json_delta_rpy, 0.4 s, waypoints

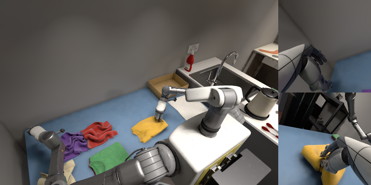R 503 -189 54, -14 21 -97, -54 80 25, 0, tips 19 51 131, 29 63 136, 6 61 135, -11 55 131. L 716 630 144, 41 23 -88, -78 -41 -47, 59, tips 12 -13 134, 25 -89 136, 7 -88 135, -11 -90 131. Base. Camera -120 446 1081, 63 -42 -66, -52 -85 5

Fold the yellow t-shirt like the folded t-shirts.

{"right": {"position": {"x": 0.9, "y": -21.6, "z": -14.0}, "rotation": {"roll": 0.7, "pitch": 0.1, "yaw": -1.5}, "thumb": {"thumb_x": 2.0, "thumb_y": 22.9, "thumb_z": -12.0}, "index": {"index_x": -7.9, "index_y": -22.0, "index_z": -9.6}, "middle": {"middle_x": 0.0, "middle_y": -9.4, "middle_z": -4.8}, "ring": {"ring_x": 0.0, "ring_y": 0.9, "ring_z": 0.0}}, "left": {"rotation": {"roll": -0.4, "pitch": 0.1, "yaw": -0.7}, "grip": 0.58, "thumb": {"thumb_x": 0.4, "thumb_y": -0.2, "thumb_z": 0.0}, "index": {"index_x": 0.0, "index_y": -0.2, "index_z": 0.0}, "middle": {"middle_x": 0.0, "middle_y": -0.2, "middle_z": 0.0}, "ring": {"ring_x": 0.0, "ring_y": -0.2, "ring_z": 0.0}}, "base": {"forward": 0.1, "left": 0.4, "turn_left": 0.0}}
